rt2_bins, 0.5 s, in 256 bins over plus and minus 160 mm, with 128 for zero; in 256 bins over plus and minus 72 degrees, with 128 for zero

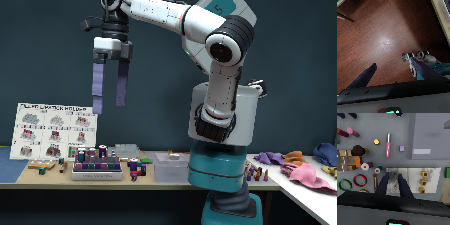R 190 -604 876, 0 0 -100, 96 29 0, 32. L 307 397 1241, 0 0 -100, 0 -100 0, 128. Base. Camera -28 1170 1390, 22 -96 -18, -97 -24 9

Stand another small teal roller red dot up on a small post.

0 129 128 128 128 128 128 191 128 128 128 128 128 128 0 128 128 116
